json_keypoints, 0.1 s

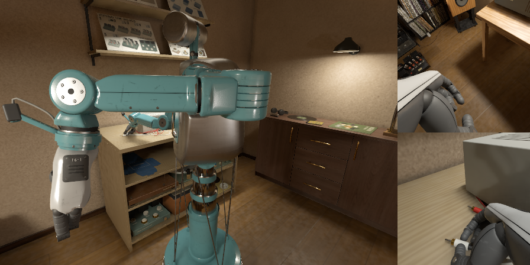R 525 -565 822, 67 -7 -74, -35 -91 -24, 1, tips 18 33 108, 19 56 109, 6 44 74. L 336 593 1028, 43 -33 -84, 38 -78 50, 12, tips 17 -28 106, 17 -66 108, 6 -44 74. Base. Camera 122 910 1276, -10 -95 -29, -100 10 1
{"right": {"points": [445.0, -556.5, 911.2, 528.8, -554.8, 824.7, 521.3, -574.3, 819.6], "thumb": [17.9, 33.4, 107.7], "index": [18.9, 56.2, 109.2], "middle": [5.7, 43.6, 74.3]}, "left": {"points": [283.7, 632.3, 1129.2, 341.6, 580.6, 1036.3, 329.5, 605.7, 1020.4], "thumb": [16.9, -27.9, 106.5], "index": [17.4, -66.4, 108.1], "middle": [6.3, -43.6, 74.2]}, "base": [0.0, 0.0, 0.000]}

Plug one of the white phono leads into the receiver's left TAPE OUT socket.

{"right": {"points": [445.3, -556.6, 910.5, 529.1, -555.3, 823.9, 521.9, -573.7, 819.1], "thumb": [18.9, 45.9, 99.6], "index": [20.9, 45.2, 100.6], "middle": [6.7, 43.6, 71.3]}, "left": {"points": [283.9, 632.2, 1129.3, 341.8, 580.5, 1036.3, 329.7, 605.7, 1020.4], "thumb": [16.9, -28.0, 106.5], "middle": [6.3, -43.9, 73.4]}, "base": [-0.2, 0.0, 0.000]}
